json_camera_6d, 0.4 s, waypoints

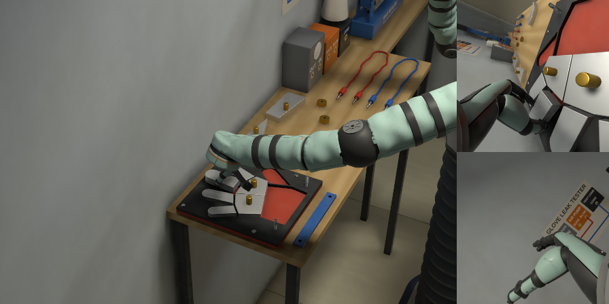R 304 -481 1646, -90 13 -42, -42 -50 76, 81, tips 13 -10 103, 18 89 104, 3 89 105. L -12 59 1670, -36 61 71, -46 54 -70, 19, tips 12 -17 104, 12 -59 105, 6 -38 52. Base. Camera 1096, -2 -80 -60
{"right": {"position": [0.304, -0.481, 1.646], "rotation": [0.113, -0.855, -0.506, -0.421, -0.503, 0.755], "gripper": 0.081, "thumb": [0.013, -0.010, 0.103], "index": [0.018, 0.089, 0.104], "middle": [0.003, 0.089, 0.105]}, "left": {"position": [-0.012, 0.059, 1.670], "rotation": [0.811, 0.579, -0.083, -0.459, 0.543, -0.703], "gripper": 0.019, "thumb": [0.012, -0.017, 0.104], "index": [0.012, -0.059, 0.105], "middle": [0.006, -0.038, 0.052]}, "base": [0.000, 0.000, 0.000]}

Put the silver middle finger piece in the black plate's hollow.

{"right": {"position": [0.304, -0.481, 1.646], "rotation": [0.113, -0.854, -0.507, -0.420, -0.504, 0.755], "gripper": 0.081, "thumb": [0.013, -0.010, 0.103], "index": [0.018, 0.089, 0.104], "middle": [0.003, 0.089, 0.105]}, "left": {"position": [-0.010, 0.057, 1.672], "rotation": [0.811, 0.580, -0.083, -0.460, 0.542, -0.703], "gripper": 0.004, "thumb": [0.012, -0.031, 0.102], "index": [0.015, -0.045, 0.102], "middle": [0.006, -0.038, 0.052]}, "base": [0.000, 0.000, 0.000]}
